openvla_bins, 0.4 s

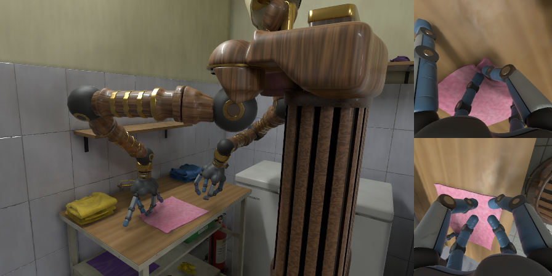R -11 284 1247, -35 86 38, 12 44 -89, 36, tips 0 -28 179, 28 0 179, 0 28 178, -28 0 179. L -299 355 1172, -5 97 23, -89 -15 44, 2, tips 0 11 179, 125 0 174, 0 -11 179, -127 0 173. Base. Camera 592, 3 -98 -17

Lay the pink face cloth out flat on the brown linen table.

128 128 128 128 128 128 46 128 128 128 128 128 128 128 128 128 128 128 128 130 118 125 128 128 128 0 128 128 128 128 128 128 128 128 128 128 128 128 128 128 128
